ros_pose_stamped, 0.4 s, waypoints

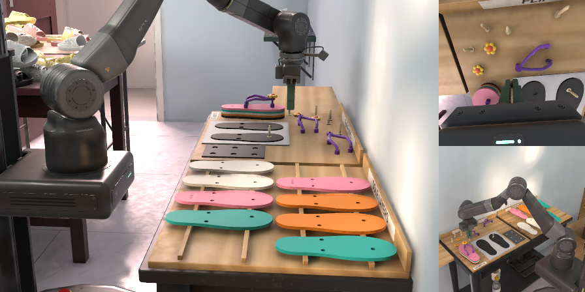R 576 347 67, 0 0 -100, 0 -100 0, 4. Base. Camera 531 -1320 459, -9 95 -30, 100 9 -1
pose: {position: {x: 0.5763, y: 0.3473, z: 0.0666}, orientation: {x: 1.000, y: -0.002, z: 0.002, w: 0.001}}
gripper: {position: 0.0041}
base: {forward: 0.0000, left: 0.0000, turn_left: 0.000}

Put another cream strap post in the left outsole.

pose: {position: {x: 0.5267, y: 0.2891, z: 0.0663}, orientation: {x: 1.000, y: -0.002, z: 0.002, w: 0.002}}
gripper: {position: 0.0003}
base: {forward: 0.0000, left: -0.0001, turn_left: 0.000}
